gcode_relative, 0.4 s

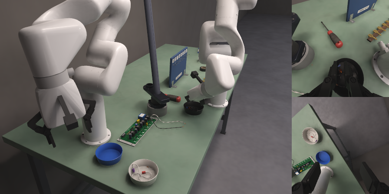R 313 -445 227, 8 10 -99, 8 -99 -9, 89. L 73 151 80, -76 5 -65, 7 100 0, 16. Camera 838 -482 594, -79 40 -47, 45 89 0

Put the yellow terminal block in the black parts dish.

T2 G91 G1 X43.7 Y-65.3 Z19.8 A-0.4 B1.6 C8.5 S16.4
